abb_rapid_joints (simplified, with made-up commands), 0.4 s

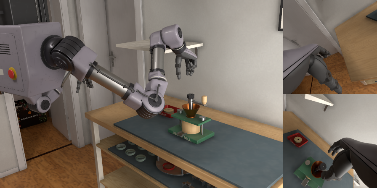R joints 30 42 117 38 -106 23, 519 -435 320, 0 0 -100, 99 -14 0, 64, tips 15 7 124, 24 86 125, 5 86 125, -11 40 66, -27 38 59. L joints 21 2 108 2 -92 1, 556 281 150, 0 0 -100, -100 0 0, 96, tips 15 12 123, 26 -105 124, 5 -106 125, -16 -106 122, -40 -102 103. Torso joints 524. Base. Camera -636 -1011 641, 77 55 -30, 57 -82 -5
T_ROB_R: MoveAbsJ [30.4,41.6,117.4,37.8,-105.7,23.5], v10, fine, tool0;
T_ROB_R: g_MoveTo 64.0;
T_ROB_R: Set_thumb [15.0,6.9,123.9];
T_ROB_R: Set_index [24.1,86.1,125.2];
T_ROB_R: Set_middle [5.0,85.6,124.6];
T_ROB_R: Set_ring [-11.3,40.3,66.2];
T_ROB_R: Set_little [-27.1,37.8,59.3];
T_ROB_L: MoveAbsJ [20.8,2.3,107.9,2.2,-91.7,0.7], v10, fine, tool0;
T_ROB_L: g_MoveTo 96.0;
T_ROB_L: Set_thumb [15.0,12.0,123.1];
T_ROB_L: Set_index [25.9,-105.4,124.4];
T_ROB_L: Set_middle [5.0,-106.2,125.3];
T_ROB_L: Set_ring [-16.1,-106.4,121.7];
T_ROB_L: Set_little [-39.7,-102.0,103.2];
Set_torso [523.7];
Set_base [0.0,0.0,0.0];

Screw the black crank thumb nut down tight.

T_ROB_R: MoveAbsJ [29.1,50.2,118.7,55.9,-98.8,16.0], v200, fine, tool0;
T_ROB_R: g_MoveTo 64.4;
T_ROB_R: Set_thumb [15.1,6.9,123.9];
T_ROB_R: Set_index [23.9,85.9,125.2];
T_ROB_R: Set_middle [5.0,85.8,124.7];
T_ROB_R: Set_ring [-11.6,40.7,65.8];
T_ROB_L: MoveAbsJ [20.8,2.2,107.9,2.1,-91.7,0.7], v10, fine, tool0;
Set_base [0.0,-0.1,0.0];
